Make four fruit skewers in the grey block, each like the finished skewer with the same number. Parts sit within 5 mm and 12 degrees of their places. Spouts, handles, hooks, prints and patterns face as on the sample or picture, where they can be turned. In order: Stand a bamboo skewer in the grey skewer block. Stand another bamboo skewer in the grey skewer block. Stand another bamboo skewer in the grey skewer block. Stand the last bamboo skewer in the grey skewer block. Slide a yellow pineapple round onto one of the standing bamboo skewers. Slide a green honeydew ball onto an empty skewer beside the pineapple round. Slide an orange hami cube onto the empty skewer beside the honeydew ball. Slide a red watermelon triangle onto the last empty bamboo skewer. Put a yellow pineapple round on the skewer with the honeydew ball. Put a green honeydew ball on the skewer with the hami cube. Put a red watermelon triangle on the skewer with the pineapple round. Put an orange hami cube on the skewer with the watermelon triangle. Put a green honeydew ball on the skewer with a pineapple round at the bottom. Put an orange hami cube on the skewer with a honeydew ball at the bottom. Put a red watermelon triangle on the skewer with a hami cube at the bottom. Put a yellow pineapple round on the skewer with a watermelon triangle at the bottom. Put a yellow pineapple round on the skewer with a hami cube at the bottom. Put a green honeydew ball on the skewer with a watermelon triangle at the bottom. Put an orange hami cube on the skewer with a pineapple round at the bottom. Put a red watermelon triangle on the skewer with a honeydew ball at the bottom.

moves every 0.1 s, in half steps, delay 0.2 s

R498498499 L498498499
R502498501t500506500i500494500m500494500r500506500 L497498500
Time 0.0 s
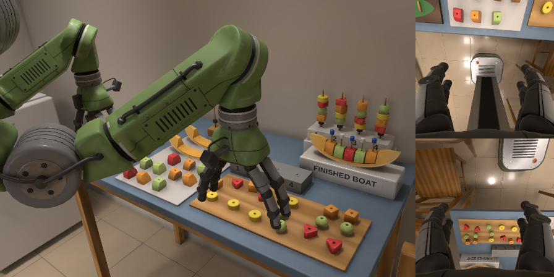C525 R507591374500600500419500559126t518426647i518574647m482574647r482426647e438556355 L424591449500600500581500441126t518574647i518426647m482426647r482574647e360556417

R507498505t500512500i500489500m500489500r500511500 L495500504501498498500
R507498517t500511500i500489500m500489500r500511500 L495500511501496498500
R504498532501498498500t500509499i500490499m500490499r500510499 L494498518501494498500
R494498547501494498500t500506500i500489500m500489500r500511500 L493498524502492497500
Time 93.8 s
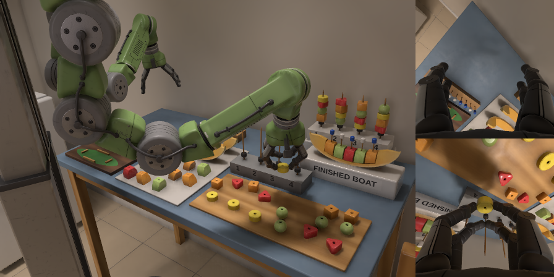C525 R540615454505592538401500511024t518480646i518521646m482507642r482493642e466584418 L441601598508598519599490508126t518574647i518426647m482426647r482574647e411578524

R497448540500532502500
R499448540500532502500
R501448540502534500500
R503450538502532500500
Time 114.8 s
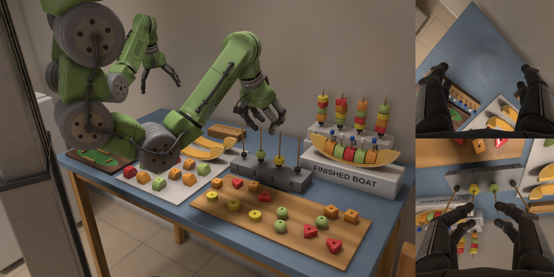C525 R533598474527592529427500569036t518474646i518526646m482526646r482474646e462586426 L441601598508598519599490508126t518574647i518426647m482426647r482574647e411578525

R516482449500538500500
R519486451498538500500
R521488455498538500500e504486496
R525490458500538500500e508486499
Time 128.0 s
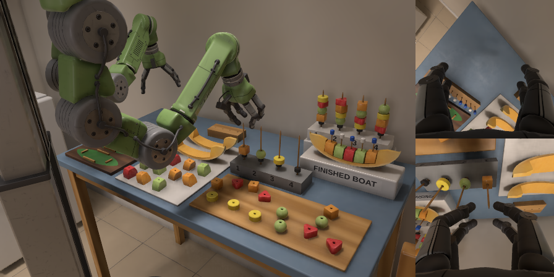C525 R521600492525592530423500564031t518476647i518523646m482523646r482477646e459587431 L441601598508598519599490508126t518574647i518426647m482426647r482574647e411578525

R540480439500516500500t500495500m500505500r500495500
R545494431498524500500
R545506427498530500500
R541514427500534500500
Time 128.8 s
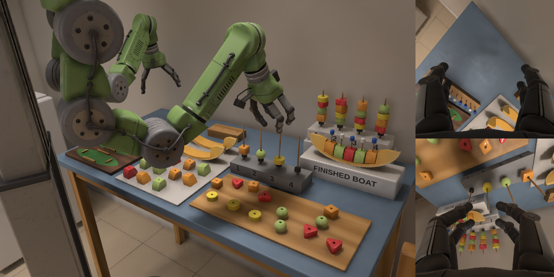C525 R539595466533592521447499585041t518471647i518528646m482528647r482472647e464585426 L441601598508598519599490508126t518574647i518426647m482426647r482574647e411578525

R527528426500536500500
R523528425498536500500
R521528423498536500500
R517528423500536498500
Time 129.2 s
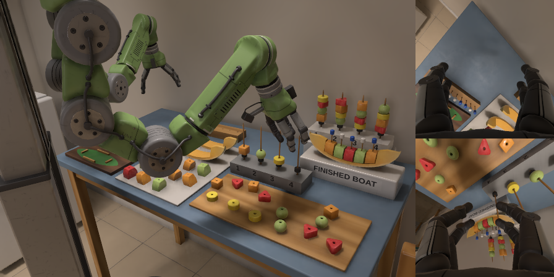C525 R546601450537592511473499596041t518471647i518528646m482528647r482472647e464588423 L441601598508598519599490508126t518574647i518426647m482426647r482574647e411578525

R515528423500536498500
R513530423498536500500
R511530421498534500500
R510532416498534500500
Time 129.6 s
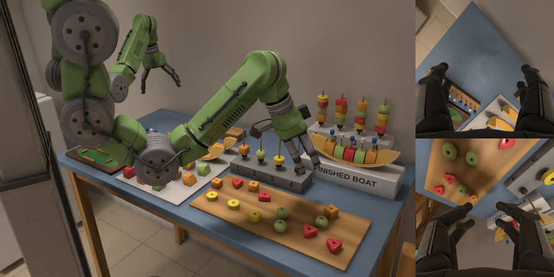C525 R551607432539592501500499600041t518471647i518528646m482528647r482472647e463591419 L441601598508598519599490508126t518574647i518426647m482426647r482574647e411578525

R510534414500534500500
R510538414500528500500
R510540416498520500500
R509538428498512498500
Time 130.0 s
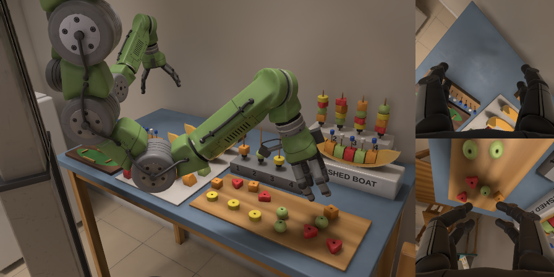C525 R553615414537592490526499597041t518471647i518528646m482528647r482472647e462594416 L441601598508598519599490508126t518574647i518426647m482426647r482574647e411578525

R510534445500506498500
R510528465500504500500
R509520481
R505512490
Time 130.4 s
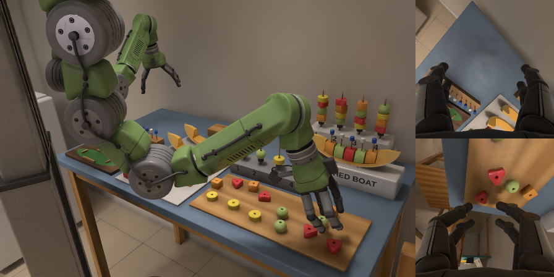C525 R556624398536592487536499593041t518471647i518528646m482528647r482472647e462595413 L441601598508598519599490508126t518574647i518426647m482426647r482574647e411578525

hold
R500500500
hold
hold
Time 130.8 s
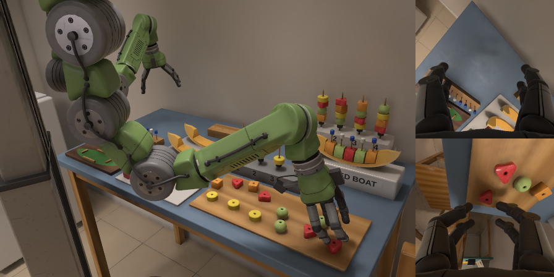C525 R558627396536592486537500593041t518471647i518528646m482528647r482472647e463596413 L441601598508598519599490508126t518574647i518426647m482426647r482574647e411578525

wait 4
R500500498
R504504498
R508510497
R510516495
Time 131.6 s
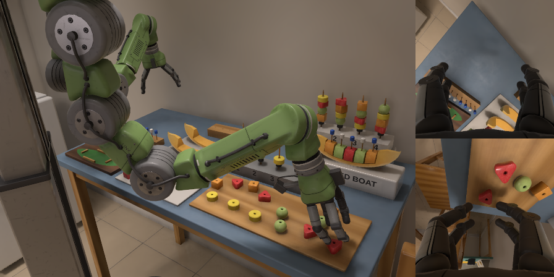C525 R558627396536592486537500593041t518471647i518528646m482528647r482472647e463596413 L441601598508598519599490508126t518574647i518426647m482426647r482574647e411578525

R510522495
R508526497498498500500
R502524498
R498522500500500498500
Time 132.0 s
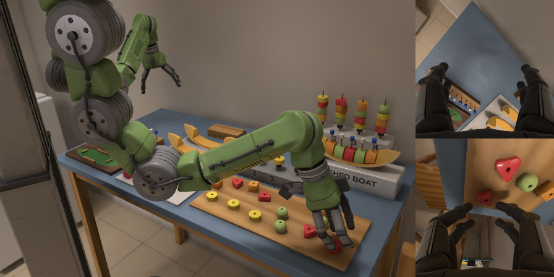C525 R561631395536592486537500593041t518471647i518528646m482528647r482472647e465596412 L441601598508598519599490508126t518574647i518426647m482426647r482574647e411578525

R498516500
R498510500t500503500i500498500m500497500r500503500
R498506500t500509500i500492500m500492500r500508500
R498504500t500512500i500489500m500488500r500512500
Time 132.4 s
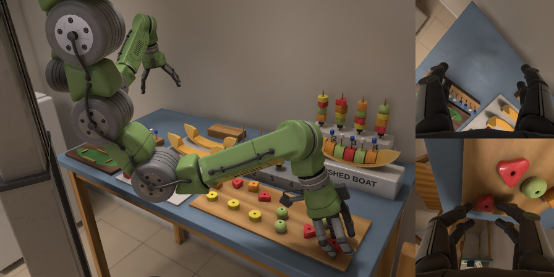C525 R561636395537592486536500593041t518471647i518528646m482528647r482472647e464597413 L441601598508598519599490508126t518574647i518426647m482426647r482574647e411578525

Rt500502500i500498500m500498500r500502500
Rt500504498i500493498m500493498r500507498
Rt500509496i500487495m500489495r500511495
Rt500512495i500484494m500485494r500515494
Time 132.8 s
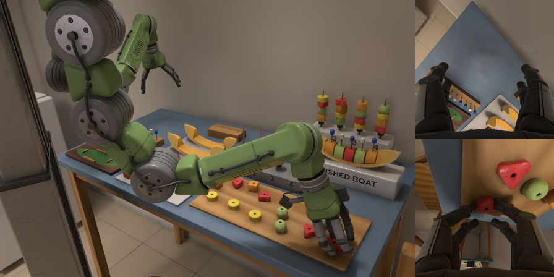C525 R561637395537592486536500593029t518478647i518523647m482520647r482480647e463597413 L441601598508598519599490508126t518574647i518426647m482426647r482574647e411578525

Rt500511496i500485495r500510496
Rt500512496i500484495m500494498r500506498
Rt501510497i500486496m500500501r500500501
Rt501506499i500491498m500505503r500495503
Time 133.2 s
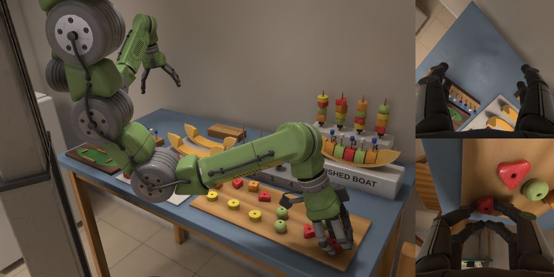C525 R561637395537592486536500593025t518480646i518521646m482507641r482493641e463597413 L441601598508598519599490508126t518574647i518426647m482426647r482574647e411578525

Rt500504499i500493498m500507503r500494503
R498492498t500505499
R498482500m500503501
R498468504
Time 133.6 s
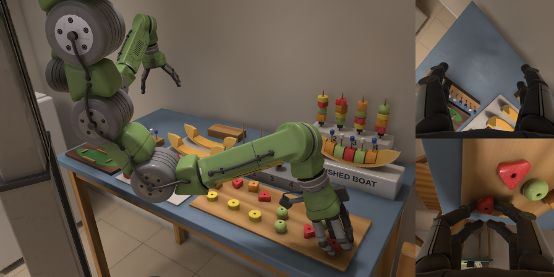C525 R561637395537592486536500593026t518479646i518522646m482512644r482488644e463597413 L441601598508598519599490508126t518574647i518426647m482426647r482574647e411578525

R497454512500498500500
R496444532500494500500
R495442550500490502500
R494444560500482502500t500506498i500492498m500499500
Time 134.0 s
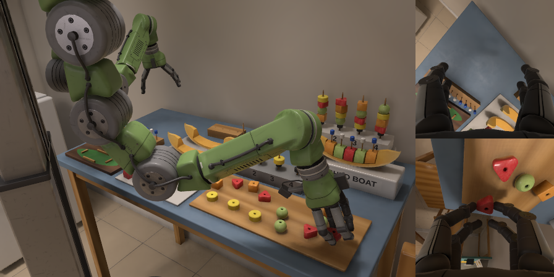C525 R561629397537592486535500594026t519479647i518522646m482513644r482487644e464596413 L441601598508598519599490508126t518574647i518426647m482426647r482574647e411578525

R491448566500472500500t500507497i501490497m500497499r500502499
R492456562502466500500t500509497i501488496m500496498r500504498
R492464558502464500500t500510497i501486496m500495498r500505498
R494468554500462500500t500510497i501485495m500495498r500505498
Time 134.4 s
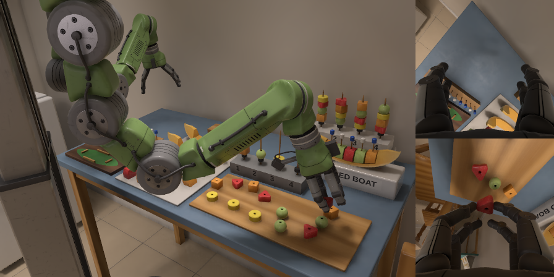C525 R559617411539592492519500598026t519479646i518522646m482512644r482488644e466594415 L441601598508598519599490508126t518574647i518426647m482426647r482574647e411578525

R494468552500462500500t500507498i501490497m500501501r500499501
R494468552502464500500t500505498i501493498m500505502r500495502
R492468554502464500500i501493498
R494468554500464500500i501492498
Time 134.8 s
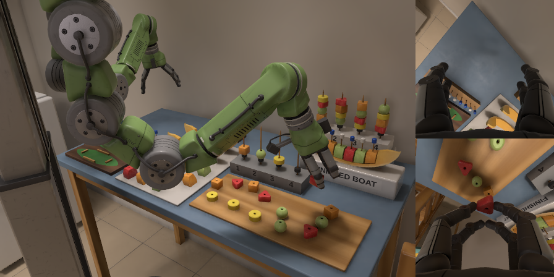C525 R558610423539592503491501600026t519480646i518522646m482509643r482491643e467592417 L441601598508598519599490508126t518574647i518426647m482426647r482574647e411578525

R494470552500462500500i501492498
R494470552500462500500
R494470552502464500500
R494470552502464500500t500505499i501492498
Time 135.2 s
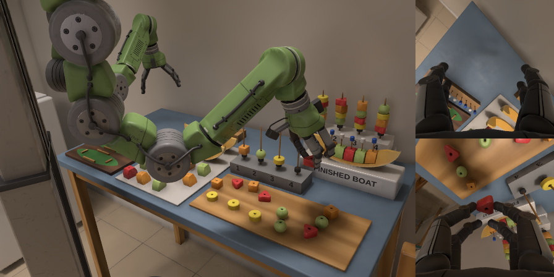C525 R557603436537592514463501593026t519479646i518522646m482513644r482487644e470589419 L441601598508598519599490508126t518574647i518426647m482426647r482574647e411578525

R494470554500464500500i501492498
R494468558500464500500i501492498
R496468562502466500500i501492498
R498470562502472500500i502493498
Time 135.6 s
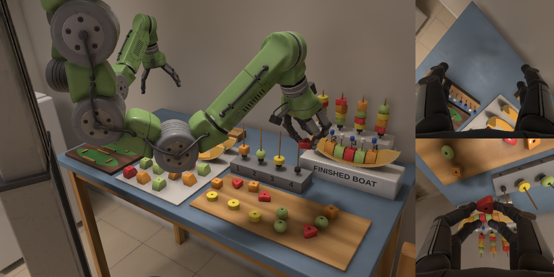C525 R556597448531592523439501579027t519479647i518522646m482513644r482487644e474584421 L441601598508598519599490508126t518574647i518426647m482426647r482574647e411578525

R498472558500480500500i502493498
R501482546500488500500i502493498
R504492532i502493498
R503498516502498500500i502493498
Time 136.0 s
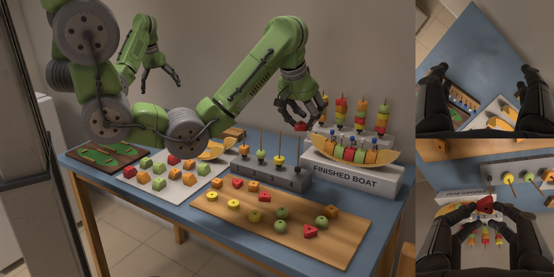C525 R556591462526592529425501567026t519479647i518522646m482513644r482487644e479579426 L441601598508598519599490508126t518574647i518426647m482426647r482574647e411578525

Ri502493498
Ri502493498
Ri502493498
Ri502493498
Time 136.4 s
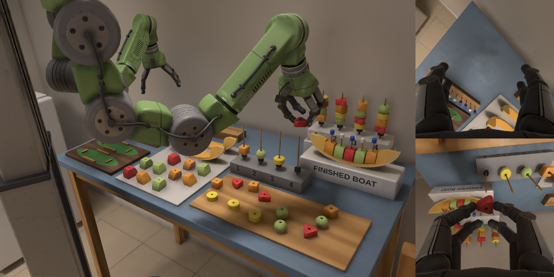C525 R556590465525592530424500565026t519479647i518522646m482513644r482487644e481578428 L441601598508598519599490508126t518574647i518426647m482426647r482574647e411578525

Ri502493498
Ri502493498
Ri502493498
Ri502493498
Ri502493498
Ri502493498
Ri503493498
Rt500507497i503491497m500498499r500502499
Rt500510497i503486496m500494498r500506498
Rt500511496i503486495
Ri503484495m500494498r500506498
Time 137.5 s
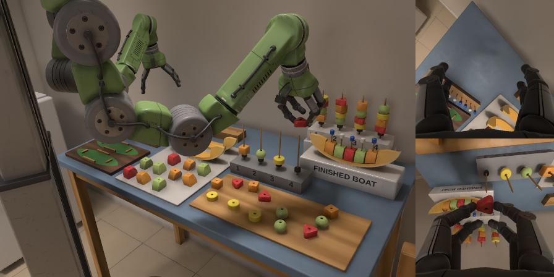C525 R556590465526592530424500565026t519479647i518522646m482513644r482487644e481578428 L441601598508598519599490508126t518574647i518426647m482426647r482574647e411578525

Ri503484495
Ri503484495
Ri503485495
Ri503485495
Ri503485495
Ri503485495
Ri503485495
R498500500i503485495
R498510500500498500500i503485495
R498520502500494500500i503485495
